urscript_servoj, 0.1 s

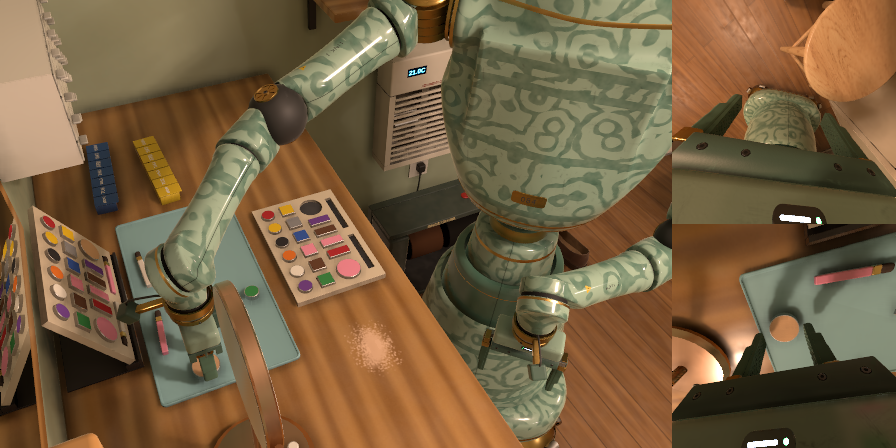R joints 74 35 -69 40 102 -97 78, 602 -408 839, -1 0 -100, -71 -71 1, 53. L joints 17 8 -46 93 51 -116 85, 346 59 686, 0 0 -100, 0 -100 0, 110. Torso joints 325. Base. Camera 1029 -32 1651, -67 -25 -70, -36 93 1
servoj([1.2965, 0.6080, -1.2119, 0.7043, 1.7765, -1.6846, 1.3582]) # right
rq_move(131) # right
servoj([0.3004, 0.1328, -0.7959, 1.6273, 0.8919, -2.0290, 1.4771]) # left
rq_move(0) # left
set_torso([0.325])
set_base([0.000, 0.000, 0.0000])

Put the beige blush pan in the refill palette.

servoj([1.2904, 0.6017, -1.2111, 0.6902, 1.7691, -1.6719, 1.3457]) # right
set_base([0.000, 0.000, -0.0002])
